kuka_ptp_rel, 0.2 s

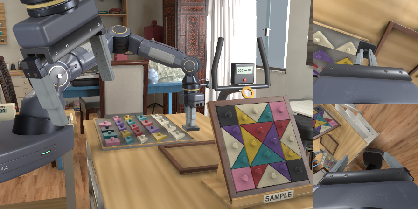R joints 6 43 9 42 -3 96 -3, 603 -236 1125, 0 39 -92, 4 -92 -39, 110. L joints -106 -49 -123 75 -61 72 46, 424 566 881, 0 0 -100, 85 -53 0, 14. Torso joints 530. Base. Camera 919 -591 1197, -48 86 -19, 87 49 -1

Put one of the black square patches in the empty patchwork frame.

R: PTP_REL {A1 -0.03, A2 -0.02, A3 0.00, A4 -0.11, A5 0.00, A6 0.12, A7 0.02}
L: PTP_REL {A1 -7.16, A2 -5.88, A3 2.25, A4 -9.01, A5 -4.70, A6 5.38, A7 1.58}
L: GRIP(12.6)
